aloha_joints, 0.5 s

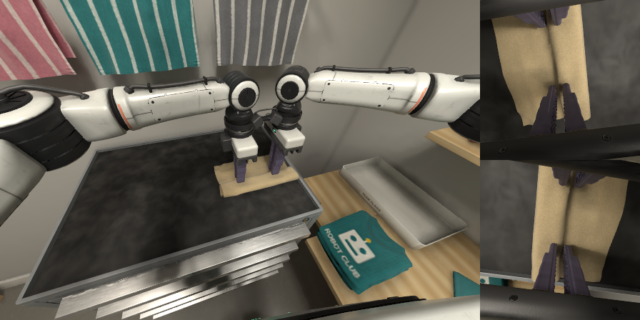R joints 99 37 -98 97 97 -86 -40, 476 -167 990, 0 0 -100, 99 14 0, 11. L joints 95 1 -92 75 96 -89 -8, 460 -53 989, -1 0 -100, -99 -15 1, 11. Torso joints 402. Base. Head -8 45. Camera 150 -11 1373, 70 -10 -71, -14 -99 0
[1.654, 0.021, -1.613, 1.311, 1.670, -1.559, -0.138, 0.09, 1.732, 0.653, -1.718, 1.691, 1.697, -1.507, -0.691, 0.09, 0.402, 0.000, 0.000, 0.000, -0.139, 0.787]

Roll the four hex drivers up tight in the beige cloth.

[1.650, 0.013, -1.612, 1.252, 1.663, -1.562, -0.187, 0.09, 1.744, 0.619, -1.737, 1.622, 1.710, -1.498, -0.731, 0.09, 0.402, 0.000, 0.000, 0.000, -0.139, 0.784]
